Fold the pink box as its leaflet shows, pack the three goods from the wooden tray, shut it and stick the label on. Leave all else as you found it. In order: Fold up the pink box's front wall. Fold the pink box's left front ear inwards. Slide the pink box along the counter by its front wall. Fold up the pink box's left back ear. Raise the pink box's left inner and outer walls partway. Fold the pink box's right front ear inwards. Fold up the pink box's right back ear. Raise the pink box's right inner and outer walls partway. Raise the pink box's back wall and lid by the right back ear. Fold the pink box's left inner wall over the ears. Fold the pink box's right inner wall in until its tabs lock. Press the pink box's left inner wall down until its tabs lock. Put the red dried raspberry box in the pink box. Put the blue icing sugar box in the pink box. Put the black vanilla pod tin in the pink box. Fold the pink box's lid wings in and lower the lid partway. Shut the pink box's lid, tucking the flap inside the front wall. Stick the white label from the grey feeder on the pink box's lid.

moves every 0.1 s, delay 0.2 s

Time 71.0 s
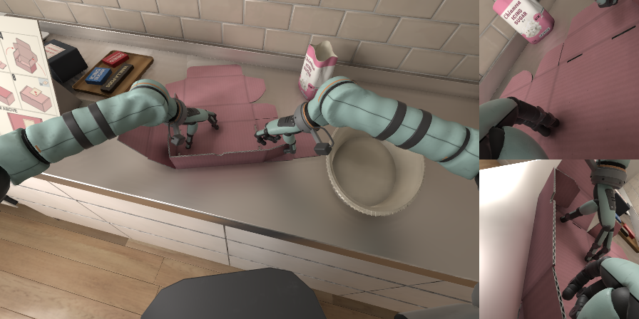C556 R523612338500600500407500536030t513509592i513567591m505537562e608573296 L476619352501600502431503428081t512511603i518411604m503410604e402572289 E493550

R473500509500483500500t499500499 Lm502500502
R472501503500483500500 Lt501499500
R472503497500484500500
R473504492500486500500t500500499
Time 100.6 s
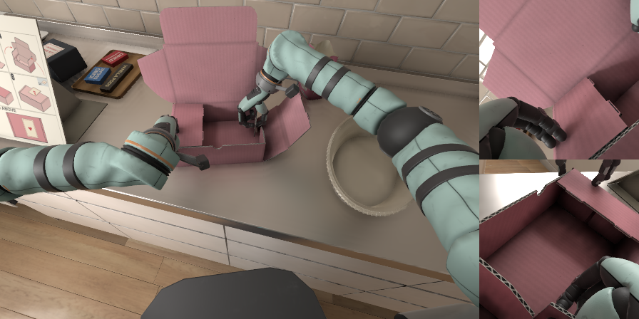C556 R511613355519596480402519495000t515529590i517541589m506538553e574571314 L464601332495595531518531407048t512491605i518431605m503429604e397571285 E493550

Lm501503502
Rt500516491i503487491 Lt500501500i501498500m501501502
Rt499508496i501493496 L497507497494502499500t500507500i501492499m501494502
Rt500499500i500499500 L496506493489506498500t500508500i501489499m501491502
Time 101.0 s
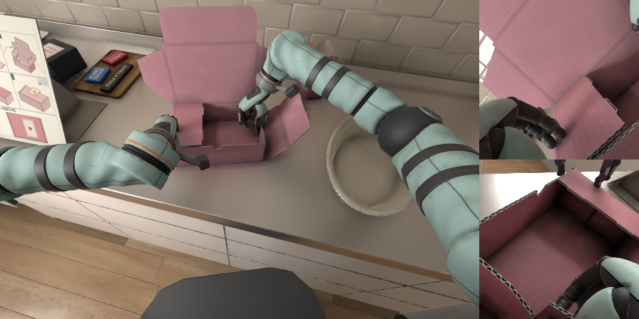C556 R511613355519596480402519495000t515529590i517541589m506538553e574571314 L464601332494595531518531407051t513492605i518429606m503429604e397571285 E493550

R499491499i500501500 L493505494484512499500i500491499m501491502
R499474499t500499500i499502500 L491503498482519499500i499498500m500494502
R503459498t500498500i499503500 L491502501483521500500i499502500m500496502
R507451496t500497500i499504500 L492502502485518501500
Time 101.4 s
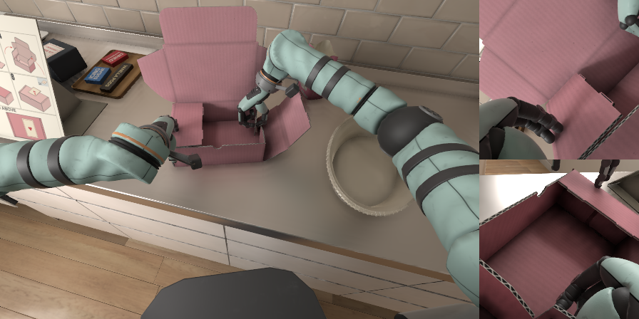C556 R511612355519596480402519495000t515527591i517541590m506538553e574570314 L463601330497598521509521403066t513499605i519419605m504421604e393567284 E493550

R512450495500500501500t500494501i499511501m500500503 L493503502486516502500m500497502
R516450495t499497500m500499505 L494503502486516502500
R524460497501501506500t499500500i499508502m500499507 L494503502488516502500m499497502
R534476500503502513500m500499506 L494504502492516502500
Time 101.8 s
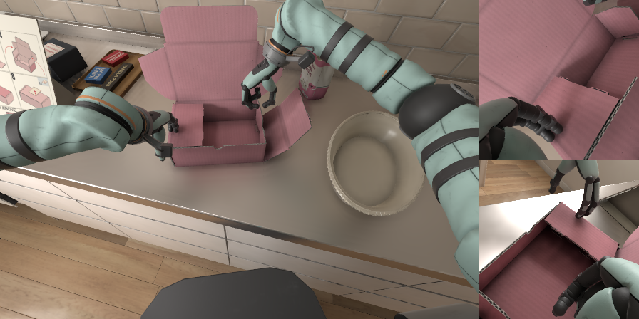C556 R515592353519596481402519495006t515524591i516546590m506538553e580560316 L461599330498600503481502402067t513500605i518421605m504420605e387560280 E493550

R544490503505502518500 L494505502494516502500m499497502
R550499506507503522500m500500503 L494505501495516503500
R552504508507503524500 L494505502496520503500
R552505508507503524500 L492506504498527503500
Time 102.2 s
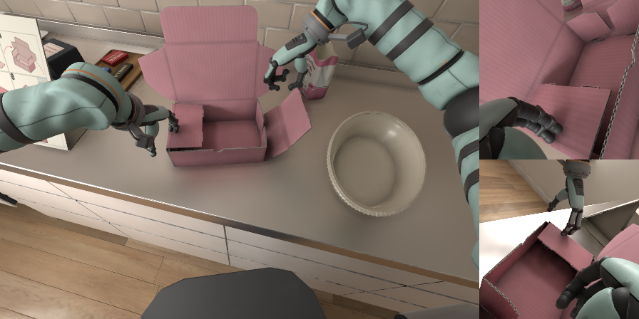C556 R529580353502599486400501498009t514524591i515554592m506537560e595558309 L458598331493600495458492410066t513500605i518421605m503422605e386558278 E493550

R544511507506503521500 L490506505500531503500m500495502
R532521505505502516500 L489506506500532503500m500494502
R517534503503501510500 L490505507500532504500
R503547501 L491505508500531505500m500493501
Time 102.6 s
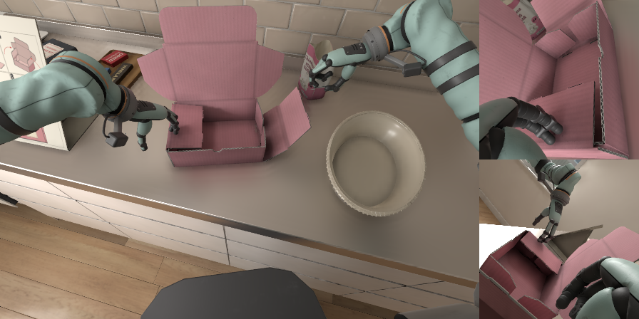C556 R549583357466594497406466501009t514524591i515554592m506537562e609570296 L455598332487599499427490432066t513500605i518421605m503423606e383559276 E493550

R496538499 L493505509500528504500
R497517499 L495505508500525504500
L496504505500516504500
L497503502500506502500
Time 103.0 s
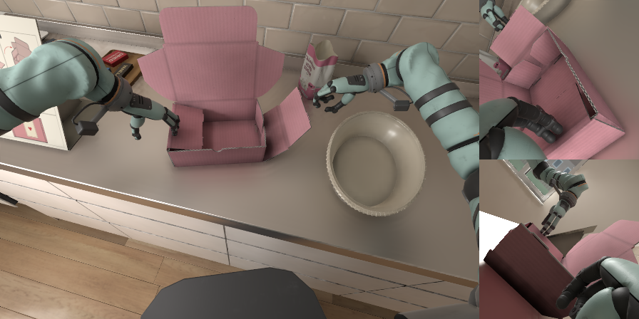C556 R553599358457590500410457501009t514524591i515554592m506537562e608580291 L453598336483598509405487472067t513500605i518421605m504420606e385560278 E493550

Lm500499500
L497503499499500501500i500501501m500502500
Lm500503499
Li501502501m500504499
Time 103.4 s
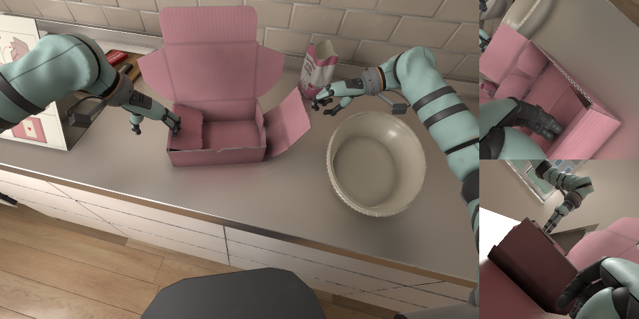C556 R553601357458591500409458501009t514524591i515554592m506537562e608581290 L453598337483598513402485487070t513500605i518420605m503415607e387560279 E493550

Lm501504499
R498498499 Lm501504499
R497498498
Li501502500m500503500
hold
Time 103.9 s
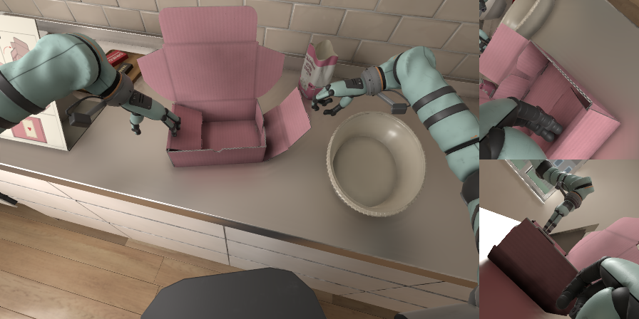C556 R553600357458591500409458501009t514524591i515554592m506537562e608581290 L453598337483598512402484487068t513500605i517420605m504419605e387560279 E493550

hold
hold
Ri499501501
Rt501495506i499507508m499500508 Li502501501
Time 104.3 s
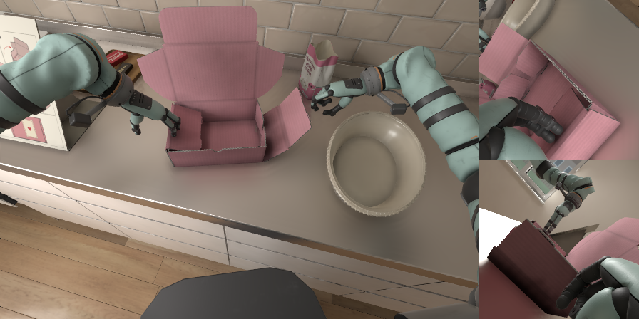C556 R553600357458591500409458501009t514524591i515554592m506537562e608581290 L453598337483598512402484487066t513500605i517421605m504421605e387560279 E493550

Rt500483513i500520513m499506525
Rt501472513i501529511m497528539
Rt500472507i503526505m499546534
Rt498481500i502512500m499543518 Lm499500501
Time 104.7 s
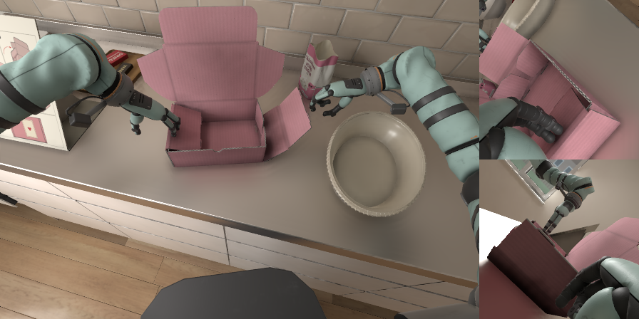C556 R553600357458591500409458501018t515519597i514563600m504536572e608581290 L453598337483598512402484487066t513500605i517421606m504422605e387560279 E493550

Rt498491498i503505499
Rt498496499m500514500 Li502501500
hold
hold
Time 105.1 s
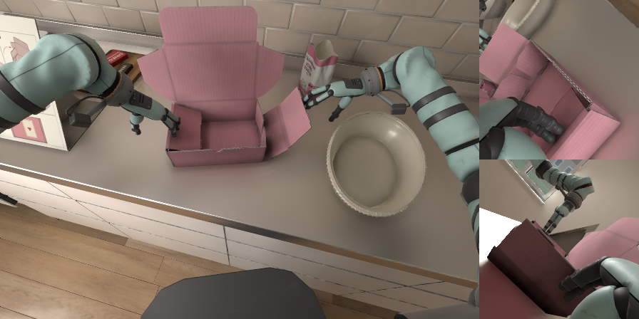C556 R553600357458591500409458501080t514491604i516585605m503582605e608581290 L453598337483598512402484487066t513500605i518421606m503422605e387560279 E493550

hold
Ri500501500m500501500e501497501 Lm500499501
Re506488501 Li500501500
R499498500e509481501
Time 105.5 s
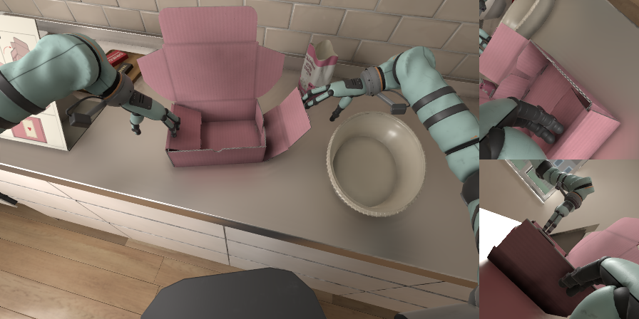C556 R553600357458591500409458501081t512489603i518589604m503589605e608581290 L453598337482598512402484487066t513500605i519421606m503422605e387560279 E493550

Re510477501
Re508478502
Re505483502
Lm500498501
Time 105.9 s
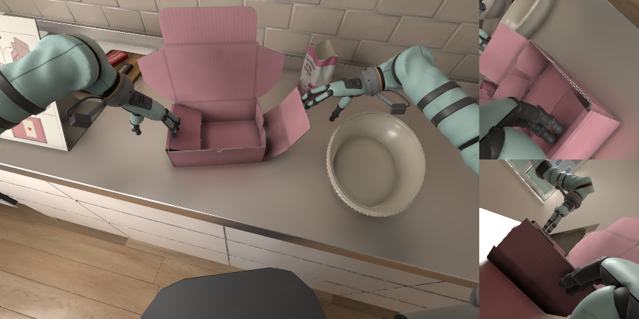C556 R552600357458591500409458501081t512489603i518588605m503590605e612573291 L453598337482598512402484487066t513500605i518421605m503422605e387560279 E493550

Li499502500
hold
hold
R494496498t500503501i500498501m500497500
R487492496t500506502i500495501m500498500 Li500501500m500497500
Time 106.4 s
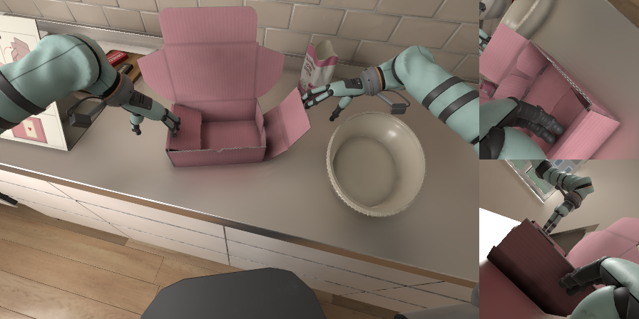C556 R552600357458591500409458501081t512489603i518588605m503590605e614569291 L453598337482598512402484487066t513500605i518421605m503422605e387561279 E493550

R477485494501499500500t500501501i500498501e494508504
R467479493501497500500t500505501i500496500m500496500
R462480493500497500500t500505500i500496500m500496500 Lm501499500
R460484493500497501500t500504500m500496500 Lm501501500
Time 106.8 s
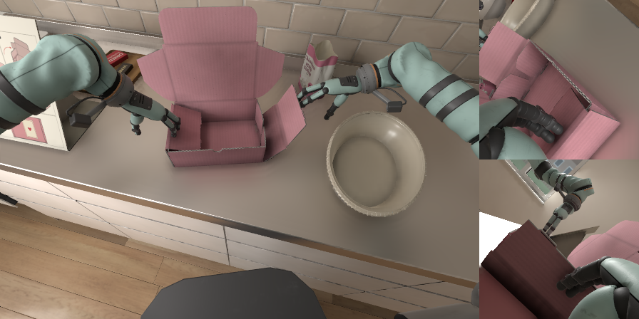C556 R547597356458591500409458500080t513493604i518584606m503587605e613570291 L452598337482598512402484487067t513500605i518421605m503420605e387561279 E493550

R459490492500497501500t500503500i500496500m500496500 Lm500502500
R459494492500497500500t500504500i500496500m500496500
R460499492500497500500t500507500m500495500 Lm500503500
R462505492500498501500t500502499i500497500m500495500
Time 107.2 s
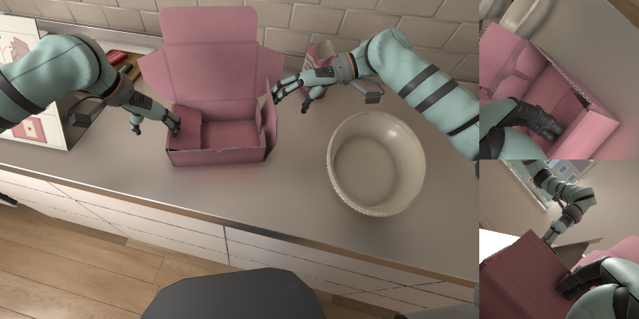C556 R530591353458591498410458496071t512497605i518580606m503582605e607570297 L453598337482598512402484487068t513500605i518421605m504419605e387560279 E493550

R470510495500499503500t500502500i500498500m500496500
R479514497500500504500m500499500 Lm500503500
R487514498501500500500t500512500i500493500m500497500
R492512498503501494500t501522498i500487499m500494499 Lm500503500
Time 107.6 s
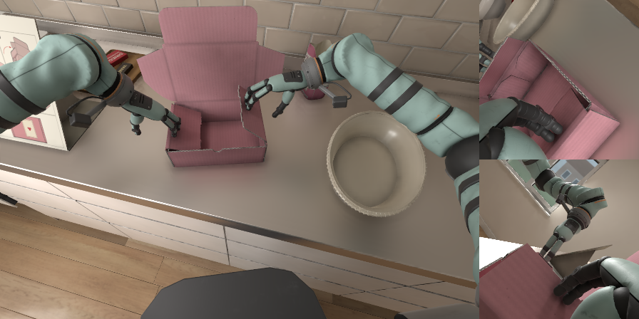C556 R514593350456590496410456493060t513502605i518575606m503575605e600574301 L453598337482598512402484487067t513500605i517421605m503420605e387560279 E493550

R494511498503501492500t501524497i500485499m500492499 Li501502501m500503500
R495511498503501491500t500493499i500505499m500502500 L498501500
R496511498505501489500t500484500i500510500 Lm500499500
R497512499506501487500t500487500i500505500m500500501 Li500500501
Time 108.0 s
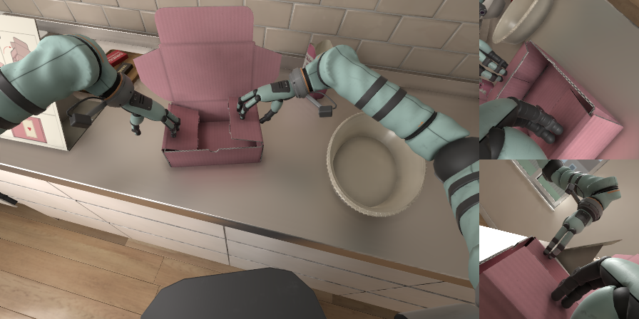C556 R510599349461592500408461492038t513518604i518566605m503569605e598576302 L452599337482598512402484487066t513500605i518422605m503422605e387561279 E493550

R498511498506502486500t500494500i500504500m500501500 Li500499500
R499510498507502487500t500502500i500501500
R500509498507501489500t500507500i500498500m501500500e498490505
R501506499506500492500t500509500i500494500m500498500
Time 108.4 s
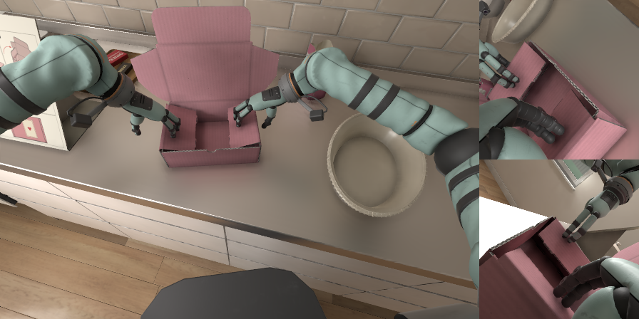C556 R510604349479597508402479492055t513505604i518573605m503572605e597572304 L453599337482598512402483487066t513500605i518422606m503422605e388560279 E493550

R502505499506500493500 Li499499500
R501505498506501494500t500506500i500494500m500496500
R502505498505501495500t500505500i500494500m500496500 Li499499499
R502504499504500496500t500505500m500496500
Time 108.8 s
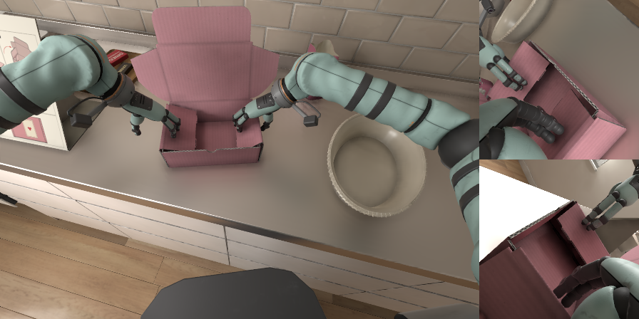C556 R510608349492598518401494491046t513512604i518571605m503572605e597569305 L453599337482598512402483487066t513500605i518422606m503421605e388560279 E493550

R503504499503500496500t500504499i500495500m500496500
R503505499503500496500t500504499i500494500m500496500
R503505499503500497500t500504500m500496500
R503505499502500498500t500503500i500495500 Li501500501
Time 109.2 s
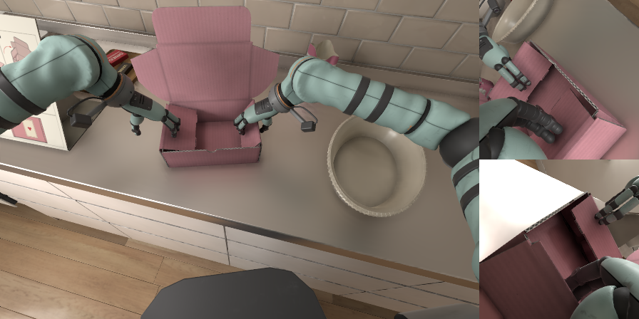C556 R511610349499597524400501492037t513518604i518567605m503567605e597569305 L452599337482598512402484487067t513500605i517420605m503421605e388560279 E493550

R504507499501500498500m500498500
R505507500501500499500 Lm500500501
R507504500501500504500 Li500502500
R509502500500500509500t500502499i500495499
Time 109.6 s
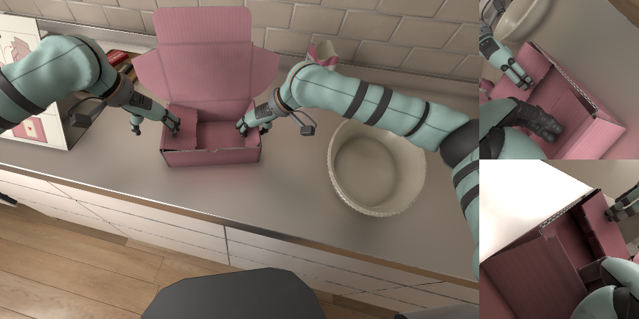C556 R512613349502596527400504492030t513522604i517565605m503564605e597569305 L452599337482598512402484487068t513500605i518419605m503421605e388560279 E493550

R509501501499500511500t500503499i500494499m500497499
R508500501499500510500t500503499i500493499 Li500502500m500502500
R506500500500500506500t500505499i500491499m500494499 Lm500503500
R503499500t500506499i500490499 Li500503501m500504500
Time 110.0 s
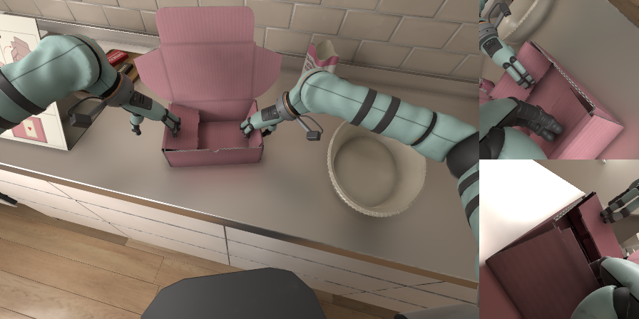C556 R514614349491596527401493492029t513523603i517565605m503564605e601573301 L453599337483598512402484487069t513500605i518420605m503418606e388560279 E493550

Rt500506499i500490499m500494499 Lm500505500
Rt501506499i500489498m500494499 Li500504501
Rt501506499i500489498m500493499 Lm501506500
Rt501507498i499488498 Li501505500m501506500
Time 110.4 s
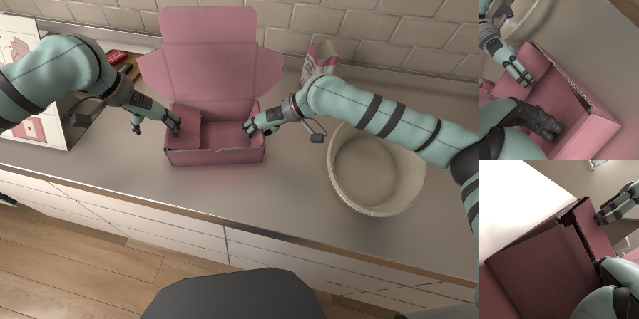C556 R515614349486595527401488492020t513529602i518562605m503562605e603574299 L453599337483598512402484487069t513500605i518419605m503418605e388560279 E493550

Rt501508497i499487497m500493498 Li501506500m501506500
Rt501510497i499487497m500492498
Rt501510496i500486496 Lm500505500
Rt501511496m500492498 Li500505501
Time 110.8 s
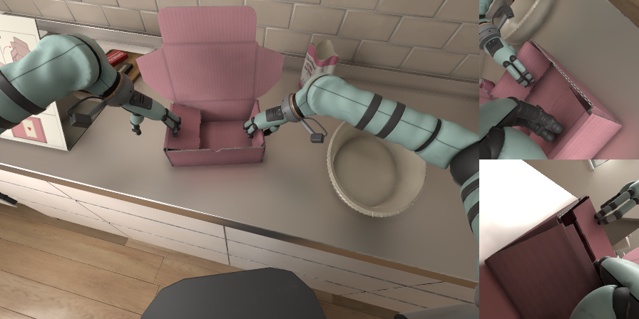C556 R515614349486595527401488492015t513531602i518559605m503559605e603574299 L453599337483598512402484487068t513500605i518420605m503420605e387560279 E493550

Rt501512496i499485496m500492498 Lm500505500
Rt502513495
Rt502515494i499485495m501491497
Rt502516494i499484495m501491497 Lm501503501
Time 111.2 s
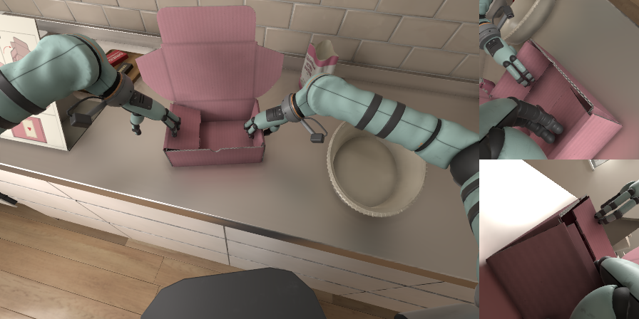C556 R515614349486595527401488492012t513532602i518557605m503557605e603574299 L453599337483598512402484487066t513500605i518421605m503422605e387560279 E493550

Rt502517493i500483495m501490497
Rt503517492i499483494 Lm501502501
Rt503518491i499482493m500490496
Rt503520491i499482493m500489496 Lm500501501
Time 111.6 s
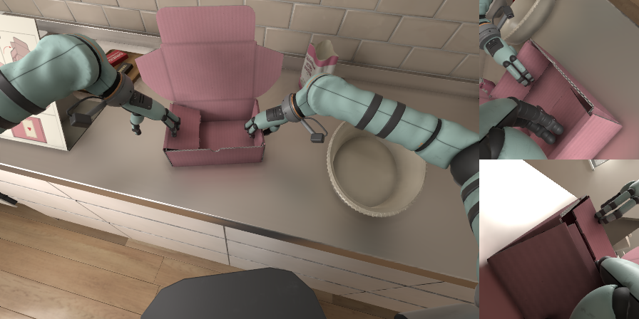C556 R515614349487595527401488492009t513534602i518555605m504556605e603574299 L453599337483598512402484487065t513500605i518422605m504423605e387560279 E493550

hold
Rt504521490i500482493m500489496 Li500502500m500500501
Lm500499500
Rt504522488i498481492m500489495
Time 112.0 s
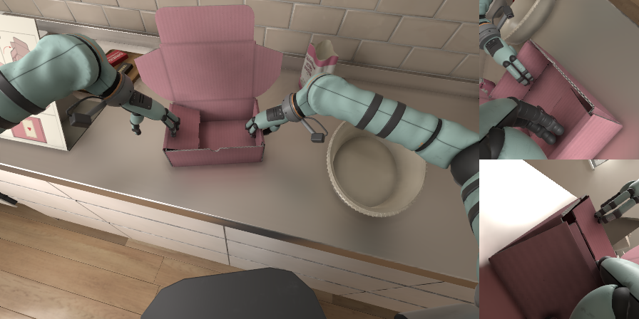C556 R515614350487595527401488492005t513536602i518553605m504553605e603574299 L453598337483598512402484487065t513500605i518423606m504423606e387560279 E493550

Li500501500
R499499498t504523486i499480491m500488494 Lm500498500
Rt505524486i501479491 Li500500501
Lm500498500
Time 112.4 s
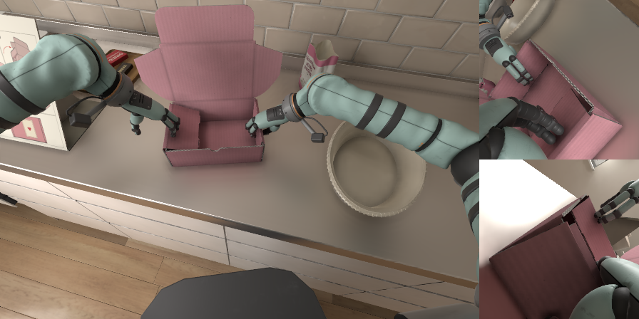C556 R515614350486595527401488492004t512536602i516552605m503553605e603574299 L452599337483598512402484487065t513500605i518423605m504423605e387560279 E493550

hold
hold
R499501497512501494500t505521488i499481491m501489495 Li500500499
R498503496523502490500t504515493i499486494m501492496 Li500499499
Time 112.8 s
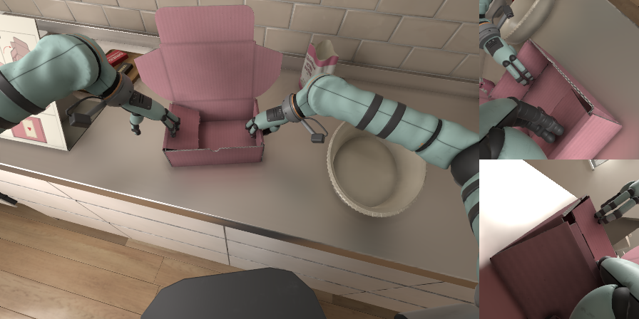C556 R515614349486595527401488492003t512536601i518551605m503552605e603574299 L452599337483598512402484487066t513500605i518422606m504421605e387560279 E493550

R498502496527501494500t503512495i500488495m501493497
R500504496526500499500t502510496i501491497m501495498
R501507497517500501500t501509497i500494498m500497499 Lm500501500
R502511498t499509496i499494498 Lm500502500
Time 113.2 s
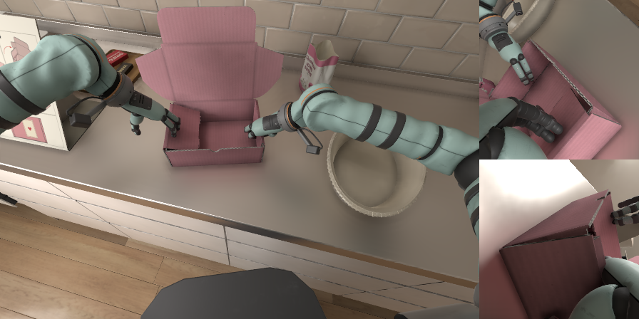C556 R515614349495585552400499492004t514534602i517550604m503551604e605576297 L453599337483598512402484487067t513500605i518421605m503420605e388560279 E493550

R503513499t499509496i499495498m500499499
R503514499t500509497i500496499 Li500502500
Rt500508497i500497499
R504512499506498501500 Lm500503501
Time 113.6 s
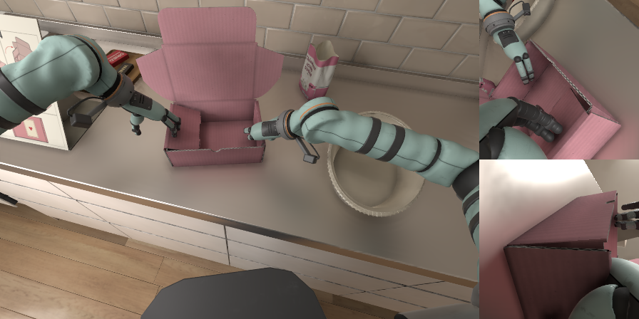C556 R515614350496580561400500494006t513531603i517549604m503550604e605579295 L453599337483598512402484487068t513500605i518420605m503419605e388561280 E493550

R504512500 Li500502501
Rt501508498 Lm500503501
Ri500498499 Lm500504500
Rt501507498m500500501
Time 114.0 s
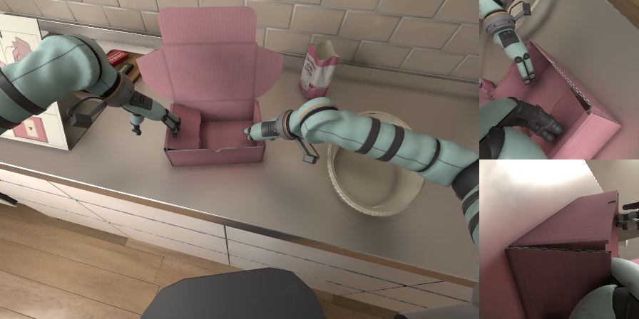C556 R515615350497580560400501494006t512531603i517549604m504550603e605579295 L453599337483598512402484487068t513500605i517420605m503420605e388561280 E493550

hold
R504513500
Li501502500
Lm501503500
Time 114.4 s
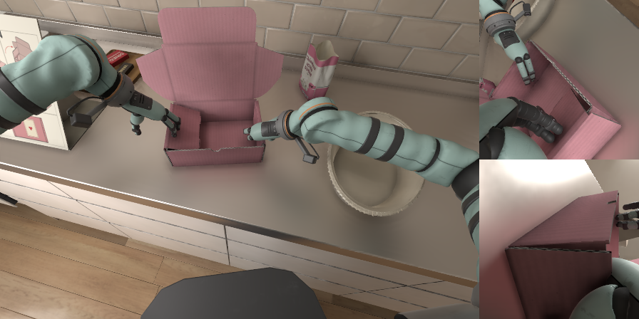C556 R515615350497580560400501494006t512531604i517549604m504550604e605579296 L453599338483598512402484487067t513500605i517421605m503421605e388561280 E493550

Rm500500499
hold
Rt502509497i500497499m500499499 Lt500499500i500504500m500504500
R504510500t503519492i500490496m500496498 L500502502500501494500t500498500i500503500m500502500
R504508500t505530484i499483492m500492497 L500505504500503486500t500490501i500508501m500504500
R504507500t505530483i499482491m500492496 L500506505500503483500t501478499i499514500m500507500
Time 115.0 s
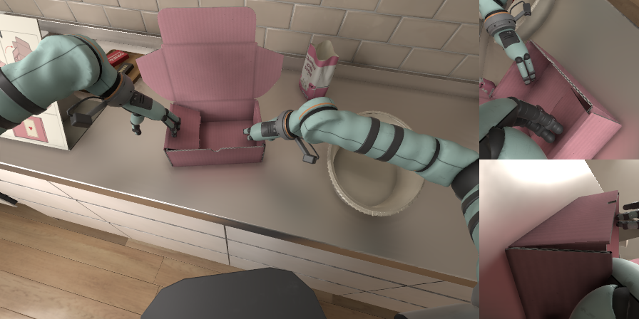C556 R515615350497580560400501494006t512531604i517549604m504550604e605579296 L453599338483598512402484487067t513500605i518421605m504421605e388561280 E493550

Rt505531482i498482491m501491496 L500507505500503483500t502471496i499520499m500510499
L502506505500502485500t502471493i499523497m500512498
Ri499481491 L503505505500501489500t499508500i500501500m500501500
Rm500491496 L504505505500500491500t498516502i500503500m500502501
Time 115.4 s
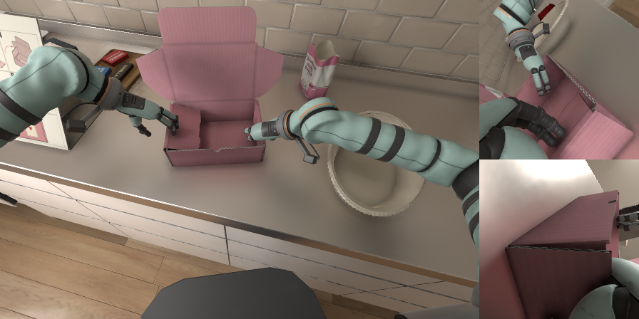C556 R515614349497579561400501494004t513532603i518548604m503549603e605579295 L454601339508599512401509491041t513481604i518428605m504428605e387569275 E493550

L504505505500500492500t499516503i499502500m500501501
L508504506499500494500t500507501i499503500m500503501
L512504507498500497500i499503500
L514503507499500503500
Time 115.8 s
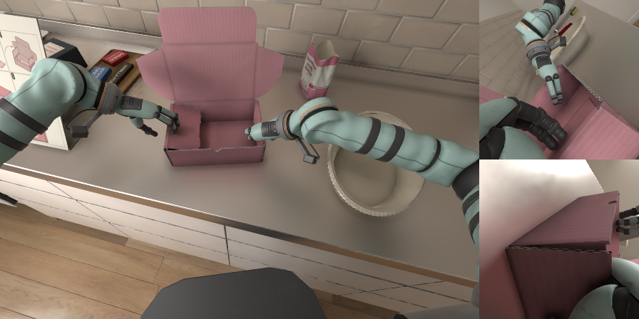C556 R515614349497579561400501494004t513532603i516548604m504548604e606579295 L455602341525596511404526492041t513485604i518432605m504432605e388575274 E493550

L514503507499500508500t500502500i500500501m499500500
L511503505500500507500t500502500i500498500m499499500
L507503503502500504500t500501500
L505503502504499502500t500503500i500496500m500496500
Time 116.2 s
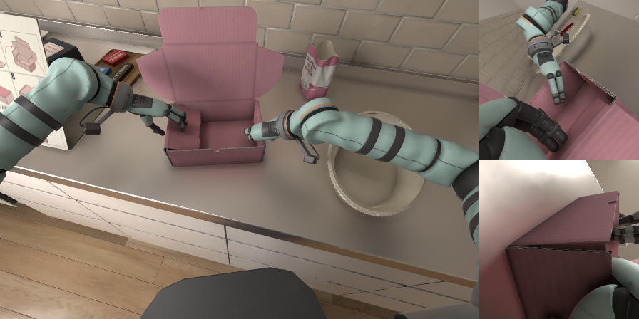C556 R515614349497579561400501494004t513532603i516548604m504548604e606579295 L460604344523597509403524492041t513488605i517434605m504434605e393575278 E493550

L504503502504499502500t500503500i500496500m500496500
L503504501504499504500i500496500m500496500
L503505500504499508500t500499500m500501500
L503506499505500510500t500495500i500503500
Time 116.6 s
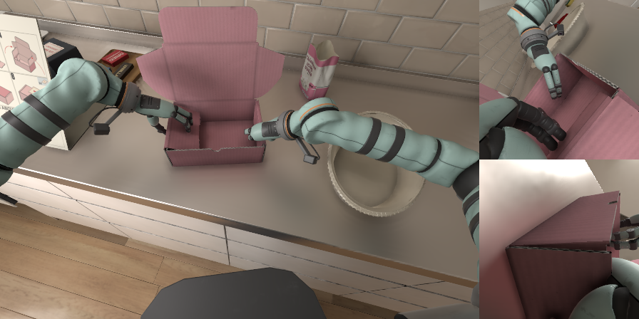C556 R515614349497579561400501494004t513532603i516548604m504548604e606579295 L462606345519597513402520492047t513490605i517430606m503430605e393575279 E493550

L502506499505500510500t500491500i500506500m500504500
R504506500 L501505499504499508500
R504505500 L501505499503499507500t500494499i500506500m500503500
L501505499503500506500t500495499i500506500m500504500
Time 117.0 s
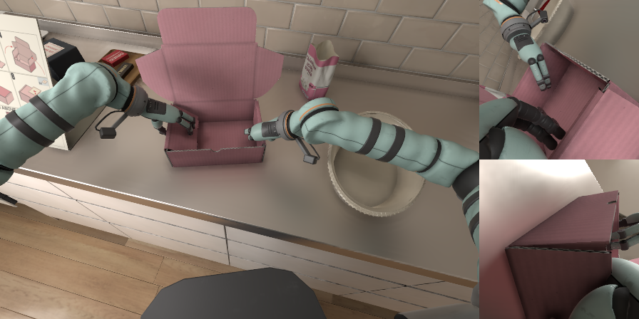C556 R515614349497579561400501494004t513532603i516548604m504548604e606579295 L462608345506598521401508493044t513487605i517430605m503431605e393574280 E493550

L500505499503500506500t501495499i500506500
L500505499502500505500m500503499
L499506500501500503500t500496499i500505499m500503499
L499507500501500502500t500496500m500503500
